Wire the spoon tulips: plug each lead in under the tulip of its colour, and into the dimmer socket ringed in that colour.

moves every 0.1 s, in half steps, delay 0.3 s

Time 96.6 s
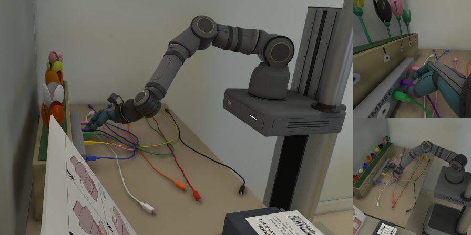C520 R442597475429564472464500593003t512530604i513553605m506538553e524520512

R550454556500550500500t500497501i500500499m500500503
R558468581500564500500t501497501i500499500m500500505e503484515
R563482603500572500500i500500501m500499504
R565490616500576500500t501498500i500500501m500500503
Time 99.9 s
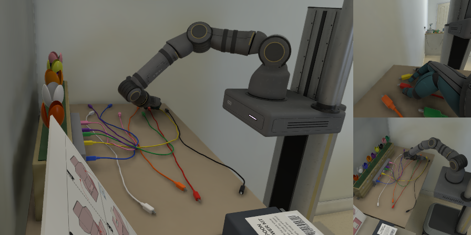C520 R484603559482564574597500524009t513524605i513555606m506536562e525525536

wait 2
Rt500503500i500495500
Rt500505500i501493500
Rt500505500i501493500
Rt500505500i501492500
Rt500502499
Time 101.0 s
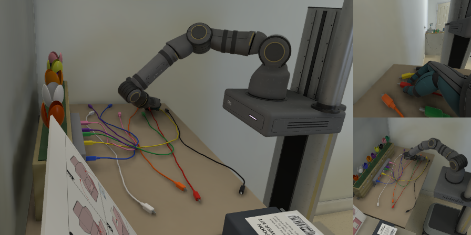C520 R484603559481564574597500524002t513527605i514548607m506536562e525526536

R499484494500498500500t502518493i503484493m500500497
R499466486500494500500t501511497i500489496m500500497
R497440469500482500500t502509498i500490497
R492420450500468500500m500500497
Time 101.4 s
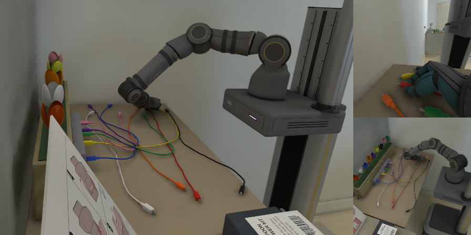C520 R484603559481564574597500524000t513529604i515547606m506536560e525526536

R487412415501454498500
R483414382501444498500m500500497
R479422359501438498500
R476430343500436500500e509444442
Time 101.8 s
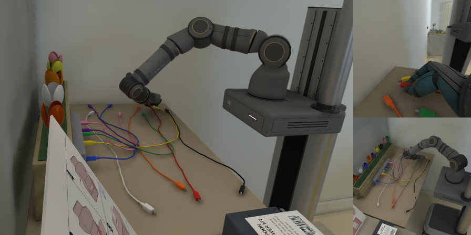C520 R483597556476564573595500531001t513528605i514548606m506536557e525520536

R474442339498434499500
R475454335498434499500m500501499
R474470333500432500500
R473484331500432500500
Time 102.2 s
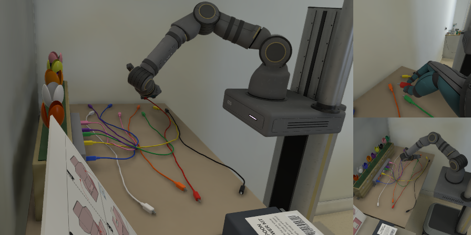C520 R479584537456564563582500558001t513528605i514547606m506536554e527508529

R471502331500432500500
R471516331500434500500
R469526333500434500500t502511496i501489496m500501500
R471532334499434502500t502513496i502487495e501538426
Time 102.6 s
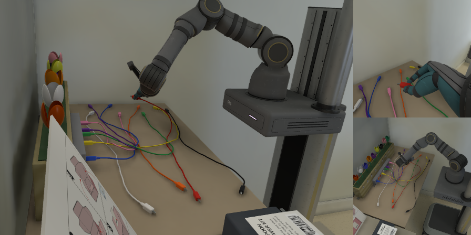C520 R475579512438565544557499582002t513528605i514547606m506537553e527504519

R471536334499434502500t502515495i502485494
R470540335497434500500t502517494i503483493
R463544340498432499500t503518493i504482492
R457550351498432499500t503520492i504480491
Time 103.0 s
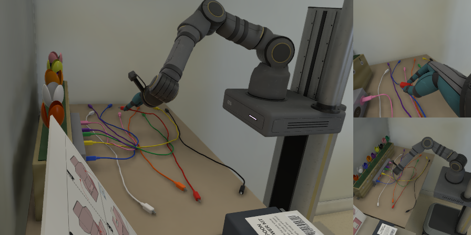C520 R470582485427565521527499596002t513528605i513547606m506538553e527508506

R452556378500438500500
R451556411499448502500
R459548446499462502500
R469536472499474502500
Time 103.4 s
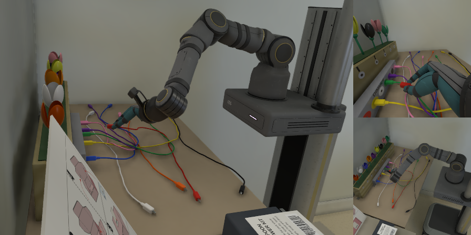C520 R464588460424565495493500600001t513529604i513547606m506538553e529515496

hold
R490510500t502517494i503483493
Rt502511497i502489496
Rt501509497i501490496
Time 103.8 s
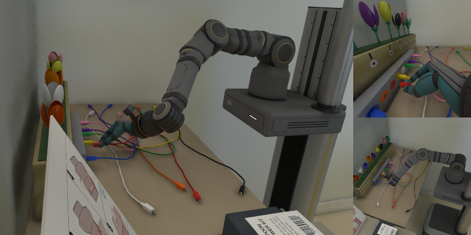C520 R458596448427565477470500595001t513529604i513547606m506538553e529522491

Rt502510497i500490496
hold
Rt502511496i502489496
R497500500500508500500t502512496i502488496
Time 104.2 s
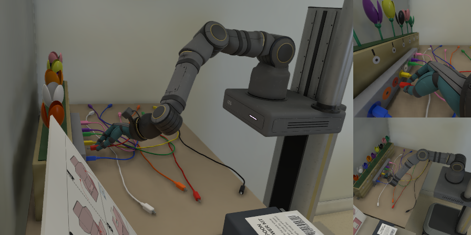C520 R457597447428564475467500594002t513528605i514547606m506538553e529523491

R493500499500516500500
R491500498500520497500t502512496
R493498499500520497500i502487495
R491498498500514500500
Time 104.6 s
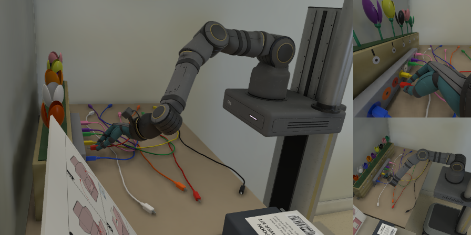C520 R457597448428564475468500595002t513528604i514547606m506538553e529523491

R490498500
R487500497
R485500496
hold
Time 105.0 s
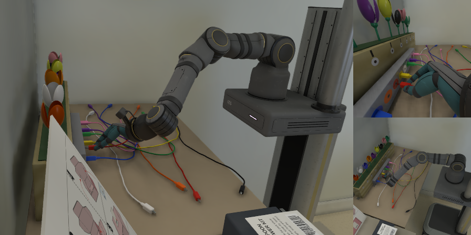C520 R456597447426565483477500597002t513528604i513547606m506538553e531527488

R491498498t502514496i502487495
Rt503516495i503484494
Rt503518493i503482492
Rt504520492i504480491
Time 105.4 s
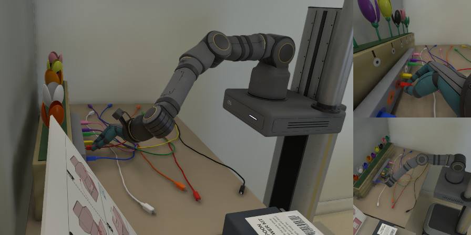C520 R454597447425565484479500598002t513528604i513547606m506538553e532529487

Rt504522491i503476488
Rt505523490i503474487
Rt505522491i504477489
Rt505523490i505476488
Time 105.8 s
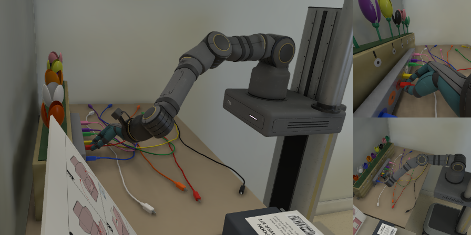C520 R454597447425565484479500598001t512530604i516547606m506538553e532530486

R496500499t505522491i505477489
R493500496t505521491i504478489
R491500495t505521492i504478490
R488500495t505520492i504479490
